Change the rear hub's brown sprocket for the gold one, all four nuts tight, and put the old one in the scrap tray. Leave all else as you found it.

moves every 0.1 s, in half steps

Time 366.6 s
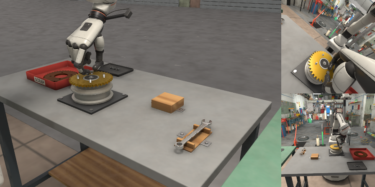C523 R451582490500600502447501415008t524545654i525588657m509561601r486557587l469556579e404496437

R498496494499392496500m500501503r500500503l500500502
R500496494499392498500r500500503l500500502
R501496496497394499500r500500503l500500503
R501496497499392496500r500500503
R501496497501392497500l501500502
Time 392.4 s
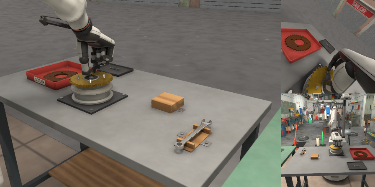C523 R453582490499600500539500592000t524551654i526580656m509563590r486559580l469560572e378471394

R497500499499534498500r500502499
R497498499499532498500
R497500499499528498500
R497500499499526498500
R497500499499526498500
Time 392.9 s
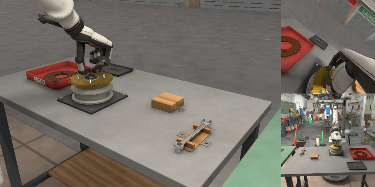C523 R453582490499600501562500579000t524551654i526580656m509564589r486561579l469559572e375470392

R497500499499526498500
R497500499499528498500
R497500499500530500500
R497500499498534501500
R497500499497540499500
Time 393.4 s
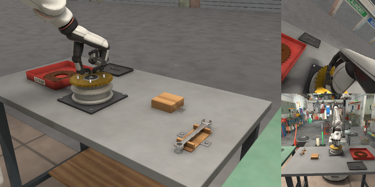C523 R452582490499600502581500559000t524551654i526580656m509564589r486561579l469559572e374470392

R497500499497550499500
R497500499499558498500t501504499i500496498
R497500499499572498500t501502500i500497499m500499502r500499502l501499502
R496500499497588499500m500499504r500499503l501499503
R496500499496596499500
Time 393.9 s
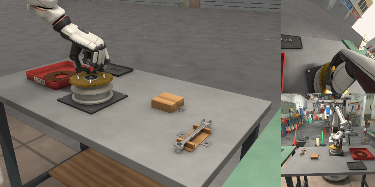C523 R452582489500600502600500497000t524551654i526580656m509563591r486560581l469559574e377472401

R496502501496598499500
R496502501498604501500t501504499m500500502r500500501l501499501
R496502501498604501500
R496502501497608503500
R497502503497606503500i501496498m500500501r500499501l500500501
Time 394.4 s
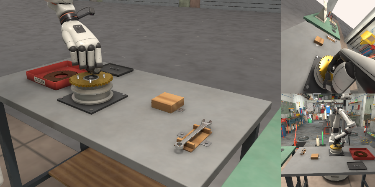C523 R451582490501600502553501415000t524552654i526580657m509563594r486560583l470558576e387482425

R499504503499608503500
R499504503499608503500
R501504502499608504500
R501504502501610504500
R501502502501604502500
